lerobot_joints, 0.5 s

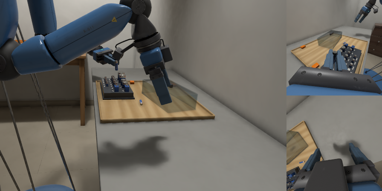R joints 1 -5 125 0 -96 18, 472 -221 938, 42 -1 -91, -29 -95 -12, 94. L joints 58 3 82 74 -111 70, 400 347 902, 56 -80 -22, -83 -53 -16, 13. Torso joints 713. Base. Camera 272 -781 1121, 23 92 -32, 97 -22 7
{"right_j1.pos": 0.7, "right_j2.pos": -4.8, "right_j3.pos": 125.2, "right_j4.pos": -0.2, "right_j5.pos": -95.9, "right_j6.pos": 17.5, "right_grip.pos": 100, "left_j1.pos": 57.7, "left_j2.pos": 2.6, "left_j3.pos": 82.1, "left_j4.pos": 74.5, "left_j5.pos": -111.0, "left_j6.pos": 69.7, "left_grip.pos": 14, "t1.pos": 713.2, "forward.pos": 0.0, "left.pos": 0.0, "turn_left.pos": 0.0}

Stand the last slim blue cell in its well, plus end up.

{"right_j1.pos": 0.7, "right_j2.pos": -4.9, "right_j3.pos": 125.3, "right_j4.pos": -0.3, "right_j5.pos": -95.8, "right_j6.pos": 17.5, "right_grip.pos": 100, "left_j1.pos": 62.7, "left_j2.pos": 2.3, "left_j3.pos": 71.4, "left_j4.pos": 75.4, "left_j5.pos": -109.3, "left_j6.pos": 69.3, "left_grip.pos": 0, "t1.pos": 713.2, "forward.pos": 0.0, "left.pos": -0.2, "turn_left.pos": 0.0}
